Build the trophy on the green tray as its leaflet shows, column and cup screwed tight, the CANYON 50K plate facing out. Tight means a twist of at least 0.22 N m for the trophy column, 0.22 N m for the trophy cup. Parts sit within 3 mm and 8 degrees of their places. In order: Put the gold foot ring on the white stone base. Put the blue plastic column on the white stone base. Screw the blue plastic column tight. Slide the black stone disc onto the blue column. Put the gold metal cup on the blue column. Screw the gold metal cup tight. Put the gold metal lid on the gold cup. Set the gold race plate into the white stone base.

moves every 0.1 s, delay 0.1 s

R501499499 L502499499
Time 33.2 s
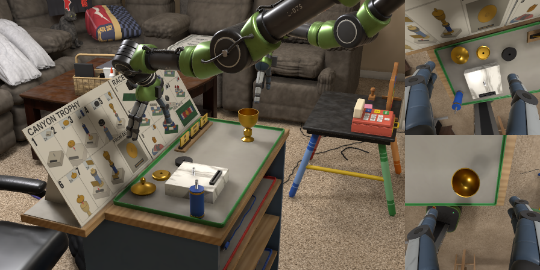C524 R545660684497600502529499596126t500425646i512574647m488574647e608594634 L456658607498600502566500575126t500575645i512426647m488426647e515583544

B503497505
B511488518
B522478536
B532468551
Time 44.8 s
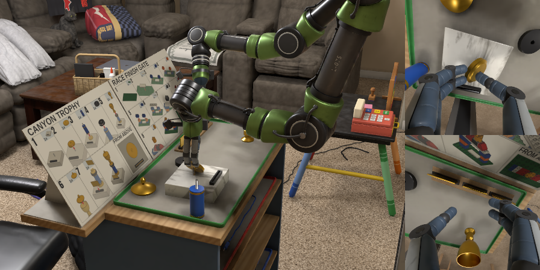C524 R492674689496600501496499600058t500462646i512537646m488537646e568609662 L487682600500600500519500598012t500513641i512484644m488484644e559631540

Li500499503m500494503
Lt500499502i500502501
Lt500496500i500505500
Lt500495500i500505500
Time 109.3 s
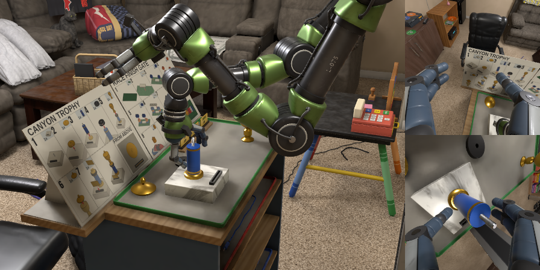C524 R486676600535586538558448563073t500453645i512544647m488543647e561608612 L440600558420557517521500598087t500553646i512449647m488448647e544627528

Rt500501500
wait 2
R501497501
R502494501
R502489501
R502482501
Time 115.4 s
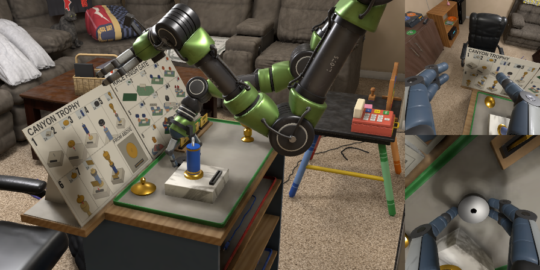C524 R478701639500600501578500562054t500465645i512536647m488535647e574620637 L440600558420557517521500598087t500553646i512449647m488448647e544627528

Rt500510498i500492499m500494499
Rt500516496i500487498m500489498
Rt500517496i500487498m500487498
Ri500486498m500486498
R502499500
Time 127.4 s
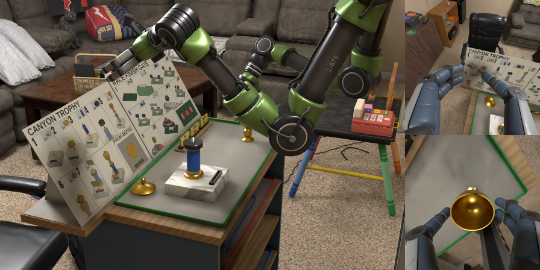C524 R535680684500600500588500548075t500454646i512546647m488546647e615633636 L440600558420557517521500598032t500525646i512476647m488476647e544626528

Rt500505500i500495500m500495500
Rt500505500i500495500m500495500
Rt500499500i500495500m500495500
Rt500498500i500495500m500495500
Rt500503500i500499500m500499500
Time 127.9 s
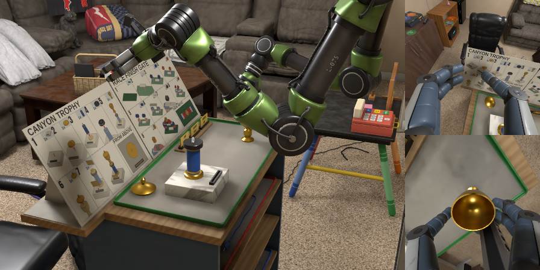C524 R535680684500600500588500548069t500456646i512542647m488542647e615633636 L440600558420557517521500598032t500525646i512476647m488476647e544626528

Rt500509499i500498500m500498500
Rt500513499i500496500m500496500
Rt500511499i500495500
R501498500i500492499m500492499
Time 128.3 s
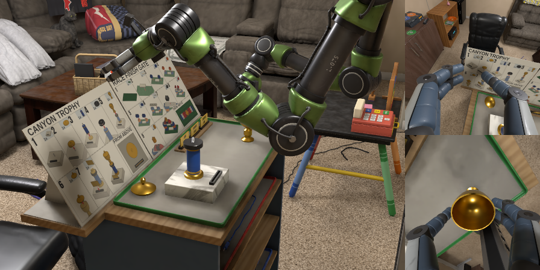C524 R535680684500600500588500548067t500458645i512542647m488542647e615633636 L440599558420557517521500598032t500525646i512476647m488476647e544626528

R501496500
R501491500
R501486500
R501478499
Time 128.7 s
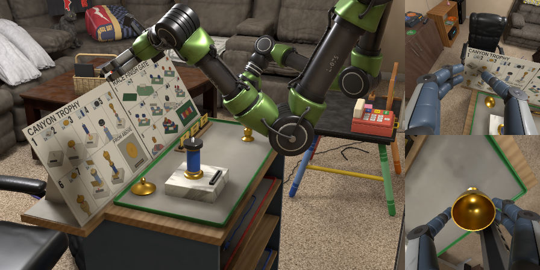C524 R535680684500600500588500548066t500459645i512542647m488542647e615633636 L440600558420557517521500598032t500525646i512476647m488476647e544626528

R501470499
R501464499
R501463500
R501470500
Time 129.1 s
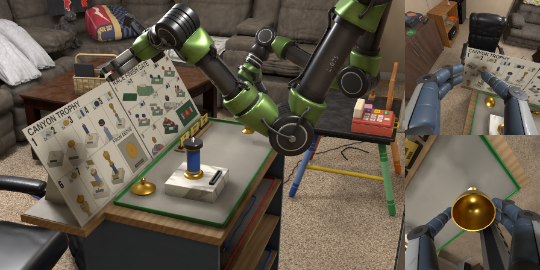C524 R535669684500600500588500548066t500459645i512542647m488542647e614633637 L440599558420557517521500598032t500525646i512476647m488476647e544626528

R501478500
R501488500
hold
hold
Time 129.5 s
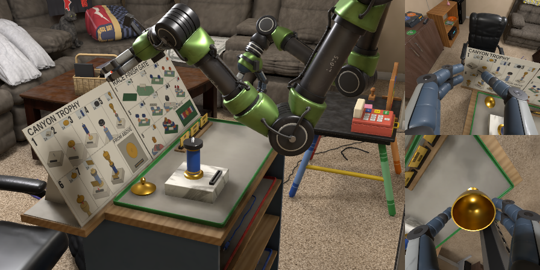C524 R535662684500600500588500548066t500459645i512542647m488542647e612633638 L440600558420557517521500598032t500525646i512476647m488476647e544626528

hold
R501498499
R501494499e498495501 L501495500e499495500
R501487500e498488501 L501488500e499488500
R501478500e498480502 L501478500e498480500
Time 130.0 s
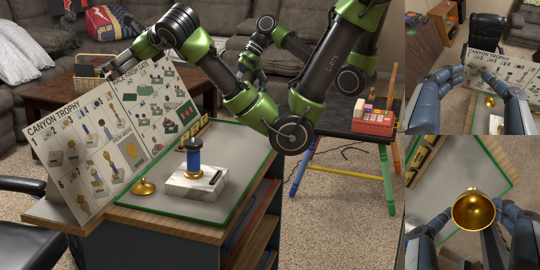C524 R535661684500600500588500548066t500459645i512542647m488542647e612632638 L440598558420557517521500598032t500525646i512476647m488476647e544625528

R501471500e497475502 L502471499e496474500
R501468499e497473502 L502467499e496472500
R501468499e497473502 L502469499e497472500
R501472499e498473502 L501472500e498473500
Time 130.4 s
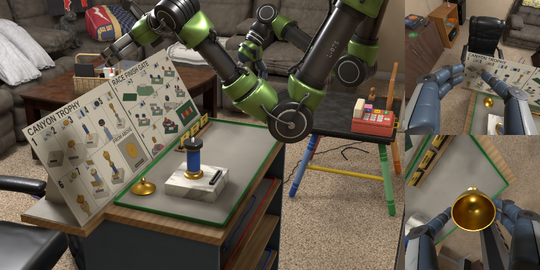C524 R535650684500600500588500548066t500459645i512542647m488542647e612623639 L440588558420557517521500598032t500525646i512476647m488476647e543616528

R501473500e498474501 L501474500e499474500
R501475500e499474501 L501475500e500474500
R501473500e498474501 L502474499e500474500
R501475500e499474501 L502476499e501475500
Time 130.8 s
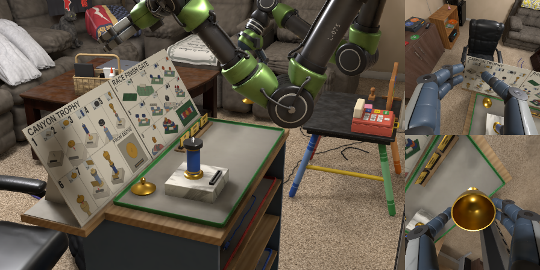C524 R535642684500600500588500548066t500459645i512542647m488542647e612614639 L440579558420557517521500598032t500525646i512476647m488476647e543607528

R502481499e500475500 L502481499e504477500
hold
L501496500
hold
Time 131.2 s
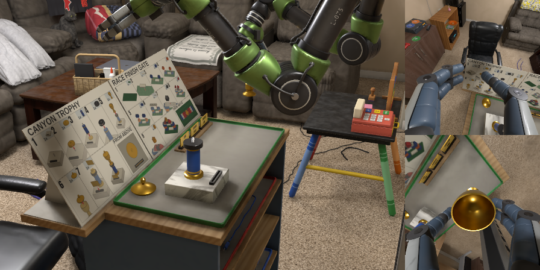C524 R535637684500600500588500548066t500459645i512542647m488542647e613608638 L440575558420557517521500598032t500525646i512476647m488476647e544601528

R500498500
hold
hold
hold
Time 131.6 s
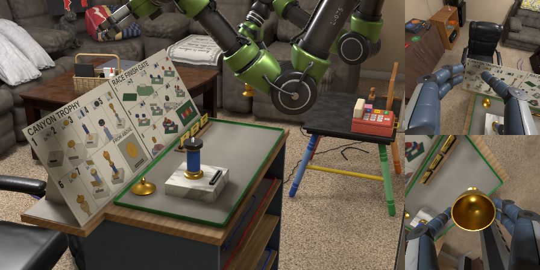C524 R535637684500600500588500548066t500459645i512542647m488542647e612608638 L440575558420557517521500598032t500525646i512476647m488476647e544601528

B498503500
B492512500
B485522500
B479532500
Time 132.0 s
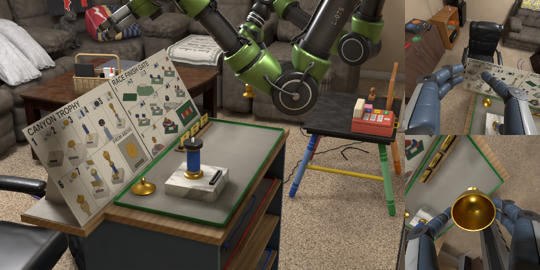C524 R535638682500600499588500548066t500459645i512542647m488542647e613608636 L441575556420558517521501598032t500525646i512476647m488476647e545601526

B473541500
B469548500
B466552500
B465554500
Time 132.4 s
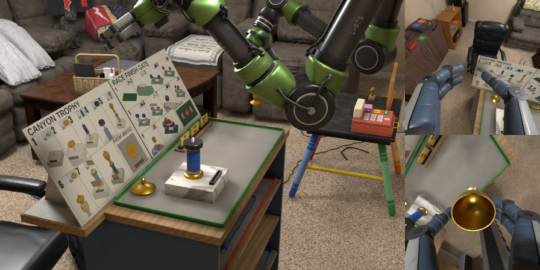C524 R540637655500600500588500548066t500459645i512542647m488542647e618608610 L446574529420557517521500598032t500525646i512476647m488476647e550602500

B464553500
B466551500
B469546500
B474540500
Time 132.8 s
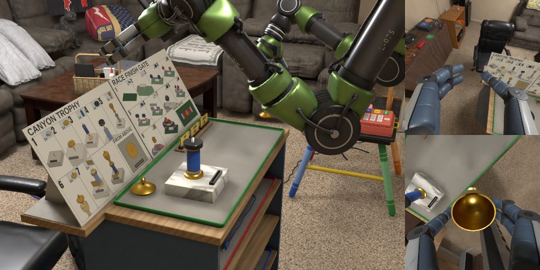C524 R545637632500600500588500548066t500459645i512542647m488542647e622608590 L450574506420557517521500598032t500525646i512476647m488476647e554601480

B479531500
B486522500
B493511500
hold
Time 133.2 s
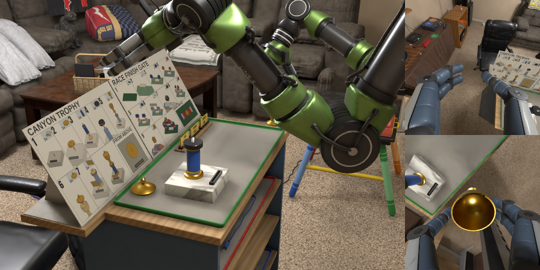C524 R548637617500600501588500548066t500459645i512542647m488542647e625608572 L453574490420557518521499598032t500525646i512476647m488476647e557601462

hold
hold
hold
hold
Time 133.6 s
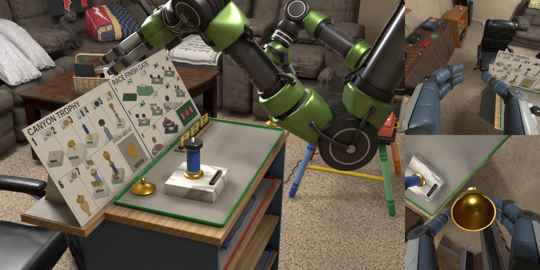C524 R547637619500600500588500548066t500459645i512542647m488542647e625608572 L453575493420558517521500598032t500525646i512476647m488476647e557601463

hold
hold
hold
hold
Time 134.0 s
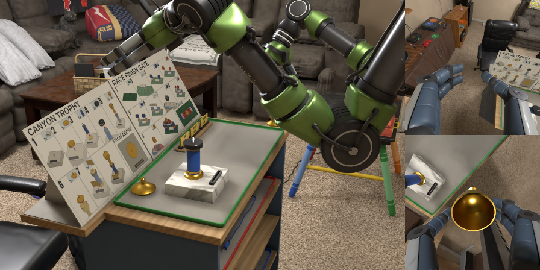C524 R548637618500600500588500548066t500459645i512542647m488542647e625608572 L453574491420557517521500598032t500525646i512476647m488476647e557601462

hold
hold
hold
R496497497500498500500
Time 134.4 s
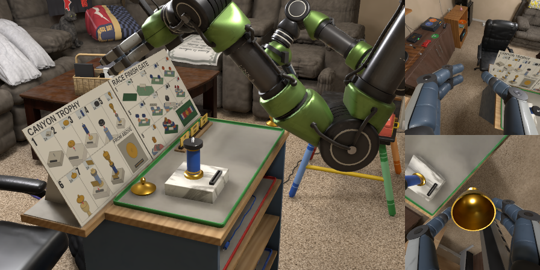C524 R548637618500600500588500548066t500459645i512542647m488542647e625608572 L453574492420557517521500598032t500525646i512476647m488476647e557601462

R488496495500495500500
R474495492500489500500
R461495488500483500500
R448494485500478500500
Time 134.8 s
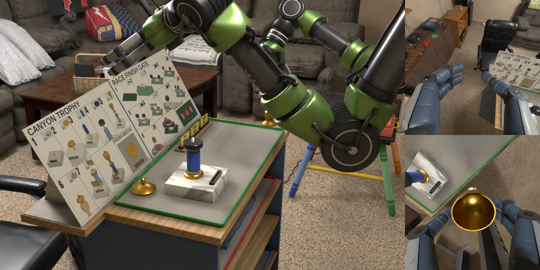C524 R540636616500600500582500557066t500459645i512542647m488542647e620607576 L453574492420557517521500598032t500525646i512476647m488476647e557601462

R439493482500475500500
R435493480500473501500
R434494479500472501500
R434495479499472501500
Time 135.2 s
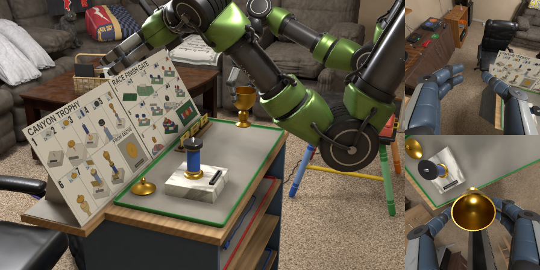C524 R518635610500600500561499580066t500459645i512542647m488542647e602600583 L453575492420557517521500598032t500525646i512476647m488476647e557601462

R435496480499472501500
R438497481500474501500
R443499483500476501500
R455502486500481501500
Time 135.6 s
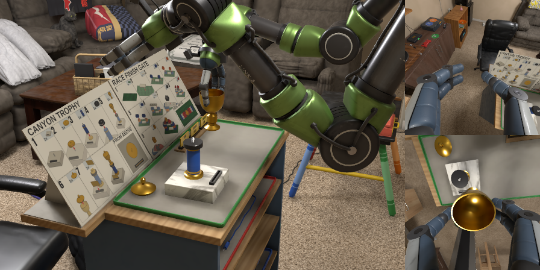C524 R496634604501600500532500595066t500459645i512542647m488542647e581587587 L453575492420557517521500598032t500525646i512476647m488476647e557602462

R468503490500486501500
R484504494
R494502498500497501500
R500501500
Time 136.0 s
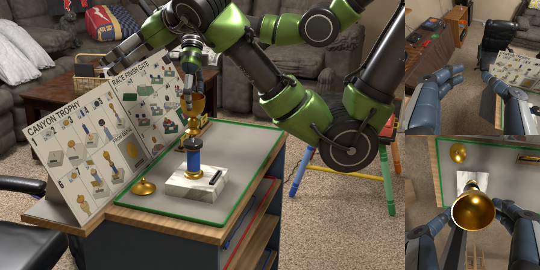C524 R487636602500600500520500598066t500459645i512542647m488542647e572579588 L453575492420557517521500598032t500525646i512476647m488476647e557602462

R501500500
hold
hold
hold
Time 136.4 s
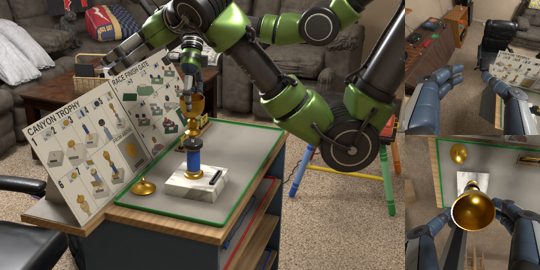C524 R487636602500600500520500598066t500459645i512542647m488542647e572579588 L453574492420557517521500598032t500525646i512476647m488476647e557602462

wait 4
R502498500
hold
hold
hold
R502499499
R502500498
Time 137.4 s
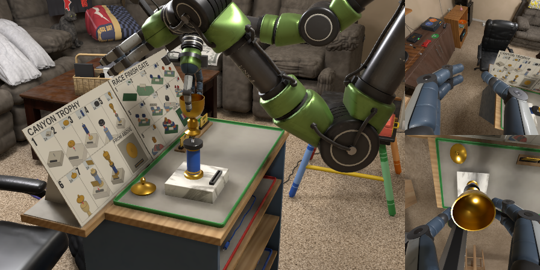C524 R487636602500600500520500598066t500459645i512542647m488542647e572579588 L453575492420557517521500598032t500525646i512476647m488476647e557602462

R502502497501500500500
R502504497
R502505498
R502506499
